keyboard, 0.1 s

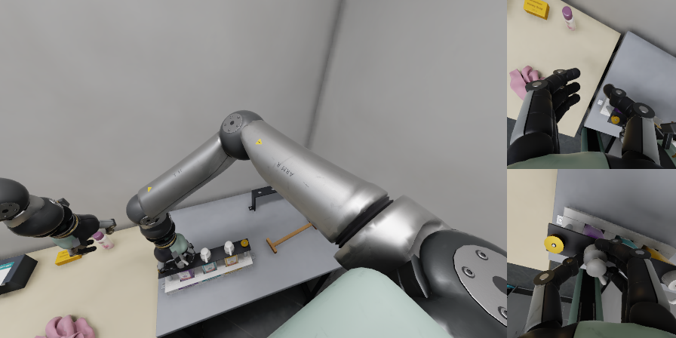R -251 666 274, 0 100 -1, 74 0 67, 28, tips 0 -18 143, 23 14 144, 0 28 147, -23 14 143. L -473 541 298, -17 93 33, 79 -7 61, 35, tips 0 28 144, 23 -25 147, 0 -25 146, -23 -25 146. Base. Camera 1659, 0 66 75, 100 0 0

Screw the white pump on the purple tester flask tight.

R> e11 x15 thumb 0 -1 1 ring 0 0 1
